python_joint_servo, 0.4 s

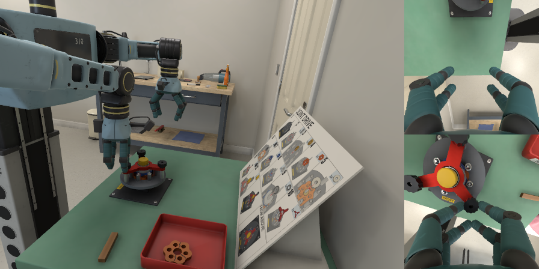R joints 93 40 -104 130 -96 79 -25, 324 -96 99, -1 -1 -100, 43 -91 0, 20, tips 18 -19 130, 19 18 130, -19 6 127, -19 -6 127. L joints 90 58 -86 131 -87 93 -105, 355 172 175, 0 0 -100, -100 -4 0, 60, tips 18 38 131, 19 -38 131, -19 -38 131, -19 38 131. Torso joints 728. Base. Camera 647 -584 403, -20 92 -34, 97 24 9
right.servo_j([1.620, 0.704, -1.823, 2.274, -1.681, 1.384, -0.435])
right.gripper.move(0.020)
right.move_thumb(0.018, -0.019, 0.130)
right.move_index(0.019, 0.018, 0.130)
right.move_middle(-0.019, 0.006, 0.127)
right.move_ring(-0.019, -0.006, 0.127)
left.servo_j([1.572, 1.014, -1.501, 2.292, -1.522, 1.625, -1.824])
left.gripper.move(0.060)
left.move_thumb(0.018, 0.038, 0.131)
left.move_index(0.019, -0.038, 0.131)
left.move_middle(-0.019, -0.038, 0.131)
left.move_ring(-0.019, 0.038, 0.131)
torso.move(0.728)
base.move(0.000, 0.000, 0.000)

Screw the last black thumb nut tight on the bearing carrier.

right.servo_j([1.565, 0.643, -1.759, 2.222, -1.682, 1.418, 0.746])
right.gripper.move(0.005)
right.move_thumb(0.019, -0.009, 0.127)
right.move_index(0.019, 0.002, 0.124)
right.move_middle(-0.019, 0.002, 0.125)
right.move_ring(-0.019, -0.002, 0.125)
left.servo_j([1.574, 1.012, -1.499, 2.290, -1.519, 1.627, -1.824])
left.move_ring(-0.019, 0.037, 0.131)
torso.move(0.727)
